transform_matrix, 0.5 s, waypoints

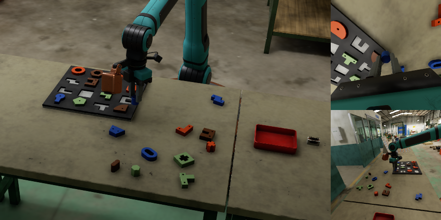R 713 -220 84, 1 0 -100, 65 76 1, 24. Camera 2238 -70 1040, -84 -2 -55, -7 100 6
matrix: -0.756 0.655 0.007 0.713 0.655 0.756 0.003 -0.220 -0.003 0.007 -1.000 0.084; gripper: 0.024

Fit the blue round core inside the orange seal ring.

matrix: -0.756 0.655 0.003 0.561 0.655 0.756 -0.002 -0.373 -0.004 0.000 -1.000 0.083; gripper: 0.000
